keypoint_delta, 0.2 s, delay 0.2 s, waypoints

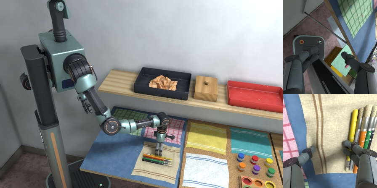R 143 1178 1110, -1 100 -3, -23 -4 -97, 72, tips 0 -46 145, 12 43 147, -12 43 147. L -352 1141 1436, 39 83 -40, 42 -55 -72, 59, tips 0 39 146, 12 -38 146, -12 -38 146. Base. Camera 1975, 1 56 83, 100 -2 0

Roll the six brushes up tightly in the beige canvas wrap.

R500500499502502507498499489t500495500i500504500m500504500 L500500500503498497499503504t500500500i500500500m500500500 B500500500
